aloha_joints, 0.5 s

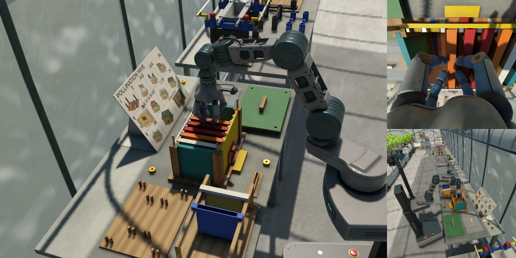R joints 44 -24 23 87 0 70 -49, 571 -257 162, 0 0 -100, 87 50 0, 33, tips 0 -26 157, 26 0 157, 0 26 157, -26 0 157. Torso joints 586. Base. Camera 485 931 1061, 10 -77 -62, -99 -7 -7
[0.773, -0.426, 0.403, 1.520, -0.006, 1.220, -0.863, 0.20, 0.000, -0.026, 0.157, 0.026, 0.000, 0.157, 0.000, 0.026, 0.157, -0.026, 0.000, 0.157, 0.586, 0.000, 0.000, 0.000]

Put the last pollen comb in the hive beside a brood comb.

[0.765, -0.420, 0.384, 1.497, -0.007, 1.262, -0.861, 0.24, 0.000, -0.029, 0.157, 0.029, 0.000, 0.157, 0.000, 0.029, 0.157, -0.029, 0.000, 0.158, 0.586, 0.000, 0.000, 0.000]
